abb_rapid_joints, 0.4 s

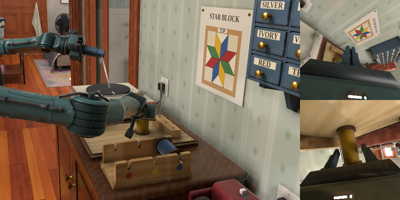R joints 81 24 -95 76 -79 21 -20, 622 43 78, 44 75 -50, -86 50 0, 67. L joints 65 78 -56 129 39 -31 -82, 519 229 283, 89 -42 -16, -20 -69 70, 5. Torso joints 262. Base. Camera 175 -1074 500, 37 88 -28, 92 -38 4
T_ROB_R: MoveAbsJ [80.6,23.9,-94.7,75.8,-79.0,20.5,-19.9], vmax, fine, tool0;
T_ROB_R: g_MoveTo 67.3;
T_ROB_L: MoveAbsJ [64.7,78.3,-56.5,129.3,38.5,-30.7,-82.0], vmax, fine, tool0;
T_ROB_L: g_MoveTo 4.6;
Set_torso [262.0];
Set_base [0.0,0.0,0.0];

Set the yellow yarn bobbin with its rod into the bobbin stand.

T_ROB_R: MoveAbsJ [79.6,22.2,-93.9,73.4,-78.2,20.9,-21.7], vmax, fine, tool0;
T_ROB_R: g_MoveTo 13.8;
T_ROB_L: MoveAbsJ [64.7,78.3,-56.5,129.3,38.4,-30.6,-81.9], vmax, fine, tool0;
T_ROB_L: g_MoveTo 0.0;
Set_base [-0.2,0.1,0.0];
